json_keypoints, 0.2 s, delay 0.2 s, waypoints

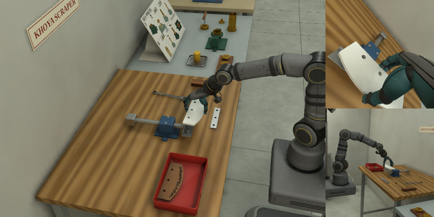R 496 -35 111, 0 -2 -100, 100 -5 0, 61, tips 13 4 104, 17 77 105, 3 78 105. Base. Camera 272 1031 1023, 25 -73 -63, -96 -28 -6
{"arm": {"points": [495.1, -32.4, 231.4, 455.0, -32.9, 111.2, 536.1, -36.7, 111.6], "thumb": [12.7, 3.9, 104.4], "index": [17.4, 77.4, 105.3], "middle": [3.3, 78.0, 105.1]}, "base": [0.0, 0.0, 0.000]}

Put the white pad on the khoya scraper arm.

{"arm": {"points": [493.3, -1.1, 215.5, 460.0, -2.8, 95.5, 526.3, -2.5, 95.4], "thumb": [14.1, 30.8, 101.5], "index": [17.0, 60.1, 104.7], "middle": [3.5, 67.8, 104.2]}, "base": [0.0, -0.1, 0.000]}
